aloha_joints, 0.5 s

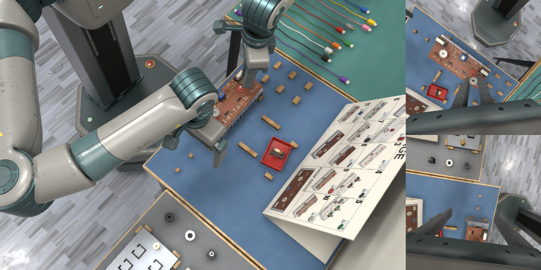R joints 89 39 -82 113 92 -97 -17, 551 -175 118, 0 0 -100, -100 -1 0, 128. L joints 88 25 -81 112 91 -98 131, 530 62 118, 0 0 -100, -70 72 0, 24. Torso joints 622. Base. Camera 767 -409 920, -25 31 -92, 76 65 0
[1.538, 0.440, -1.408, 1.949, 1.593, -1.716, 2.279, 0.19, 1.561, 0.687, -1.436, 1.972, 1.614, -1.691, -0.291, 1.00, 0.622, 0.000, 0.000, 0.000]

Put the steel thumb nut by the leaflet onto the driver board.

[1.538, 0.416, -1.413, 1.962, 1.591, -1.720, 2.317, 0.00, 1.561, 0.687, -1.436, 1.972, 1.614, -1.692, -0.290, 1.00, 0.622, 0.000, 0.000, 0.000]
